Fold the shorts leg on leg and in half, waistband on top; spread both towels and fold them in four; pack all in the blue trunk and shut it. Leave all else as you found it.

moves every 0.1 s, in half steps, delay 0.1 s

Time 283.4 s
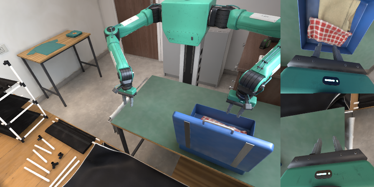C540 R458691448493599485412501548039e437610543 L595671398490599505414488549038e673595452

R500540503e504544496 Le497528500
R499536501e503542497 L499496501e496528498
R499532501e503540497 Le496530498
R500528503e503536497 Le496526498
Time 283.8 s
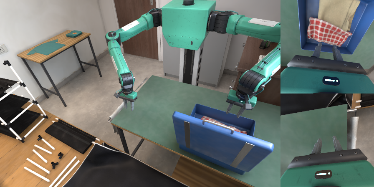C540 R458700448493599485412501548039e437618543 L595671398490599505414488549038e674601452

R500524503e503530497 L498498504e496520498
R500520503e503524497 L498498504e494516497
R500512503e503516497 Le494512497
R500506503
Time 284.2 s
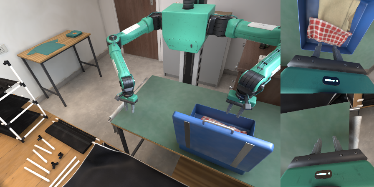C540 R458705448493599485412501548039e437624543 L595671398490599505414488549038e675605453

hold
hold
L500500503
hold
hold
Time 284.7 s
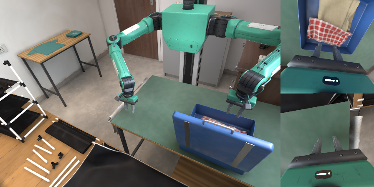C540 R458706449493599485412501548039e437625543 L595671398490599505414488549038e675606453

R499498499 L490498509
R500496494 L478500515
R499496490499498501500 L464502519499498499500
R497496484 L453504526
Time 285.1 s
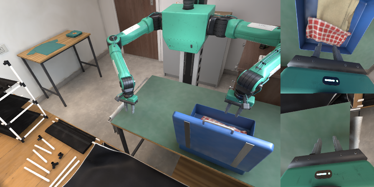C540 R458706448493599485412501548039e438625542 L593672399490599505414488549038e674606452

R498496480497498500500 L440506535497498500500
R500496479499496499500 L430508539497498500500e461494481
R498494477 L424508544499498499500e449492476
R498494477497498500500 L420508546499498499500e447490478
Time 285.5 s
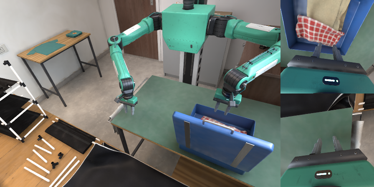C540 R458705443493599484411501546039e440626539 L581674406490599503413490548038e668605449

R500494476496496501500 L418508547497496500500
R498494477 L420508548497496500500
R500494476499498501500 L421510550497496500500
R498494477499496501500 L421512550497496503500
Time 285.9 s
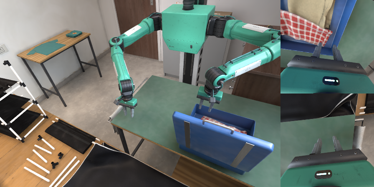C540 R458704438493598483410502544039e443626536 L564676416491600502411491546038e656604444

R498496477 L421512553e436498483
R498494477497498500500 L421510553497498503500e431496484
R498494477497498500500 L421510553496496504500e431498487
R498494477499496501500 L421512556497496503500
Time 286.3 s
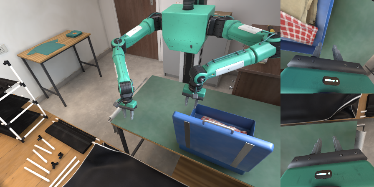C540 R457704432493598482409502542039e447627532 L547679426490599500410491544038e643603441

R498496480499496501500 L424512553497496503500
R499494482 L425514552497496503500
R499496487 L424516553497496503500e421506496
R500496492499498501500 L421516550497496503500e421506499
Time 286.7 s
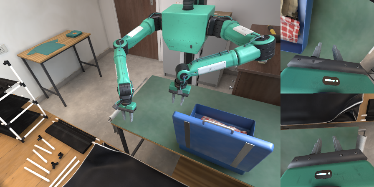C540 R457703427493598481408502540039e451628528 L531682438488599497409490541038e628604439

L420516548497498503500e416508503
L421518547497498503500
L421520547497496503500
R500498503 L423522546
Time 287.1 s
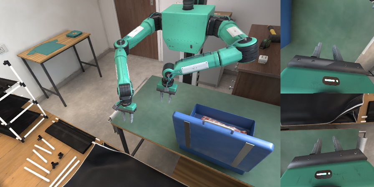C540 R457703426493598480408502539039e452628527 L514686448487599495408490539038e610605440

L423524543499498501500e414522518
L421526544499498501500e415520523
L422526541497496503500e417522527
L422528541e418526531
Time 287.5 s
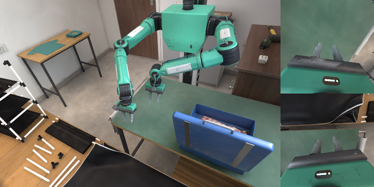C540 R457703426493598480408502539039e452628527 L497692457487599494408490537038e592609443

L426528537497498503500
L430526536497498503500
L442522528499498501500
L452518525499498501500
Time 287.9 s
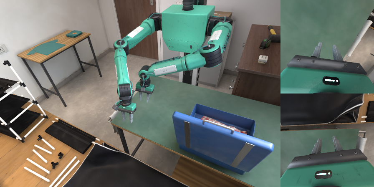C540 R456703426493598480408502539039e452628527 L480698465486599492407489535038e575615450

L465514518
L475510514499498501500
L488504505
hold
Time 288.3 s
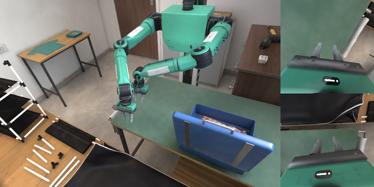C540 R457703426493598480408502539039e452628527 L472702469486599491407489534038e567619456

L503498500
hold
hold
hold
L504498499e499496501
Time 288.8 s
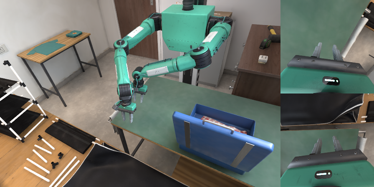C540 R456703426493598480408502539039e452628527 L471702470485599491406489534038e567619456

L504500499
hold
hold
hold
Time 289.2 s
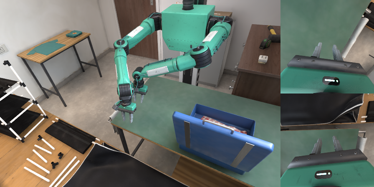C540 R456703426493598480408502539039e452628527 L471702469485599491406489534038e567618456

B500500499
B500498489
B499495472
L500498503 B498493456
B498491446
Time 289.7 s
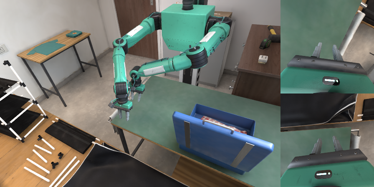C540 R447703433492598481410501544039e450628533 L465702476485598492409489539038e561618457

B499491446
B499492456
L504498499 B499495473
hold
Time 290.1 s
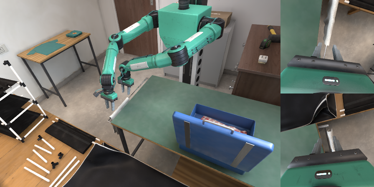C540 R423703457490598482418502557039e440628555 L447702497484599494415489551038e539618464

hold
hold
hold
hold
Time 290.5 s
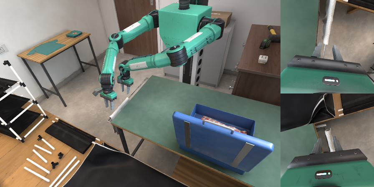C540 R423703457489598482418502557039e440628558 L447702497484599494415489552038e537618465

hold
hold
hold
R504504502 L501504501
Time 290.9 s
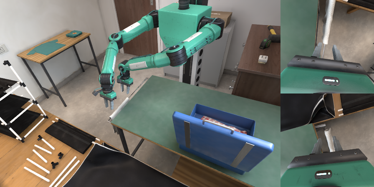C540 R423703458489598482418502557039e440628558 L447702497484599494415489552038e537618465

R503510503 L501510501
R503518503 L501518501
R504522502 L501524501
R506528500 L503528503
